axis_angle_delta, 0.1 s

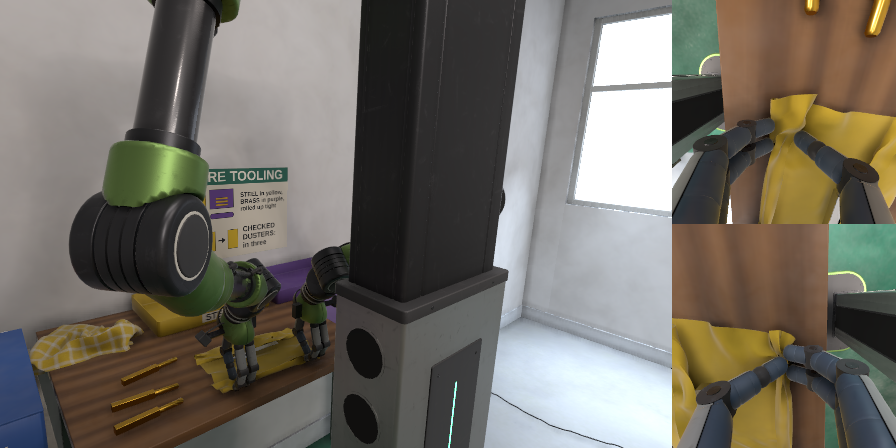R 232 -70 857, 0 0 -100, -100 0 0, 0, tips 0 -5 139, 12 8 142, -12 9 142. L 249 104 857, 0 0 -100, 100 0 0, 20, tips 0 19 145, 12 -18 147, -12 -18 147. Base. Camera -428 457 1344, 73 -66 -21, -66 -75 4

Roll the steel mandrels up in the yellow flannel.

right position: 0.2 0.0 0.0; thumb: 0.0 0.9 -0.4; index: 0.0 -1.0 -0.3; middle: 0.0 -1.0 -0.3
left position: 0.2 0.0 0.0; rotation: -0.06 0.98 0.17 0.1; gripper: 1.0; thumb: 0.0 -0.5 0.0; index: 0.0 0.5 0.0; middle: 0.0 0.5 0.0
base: 0.0 0.0 0.0
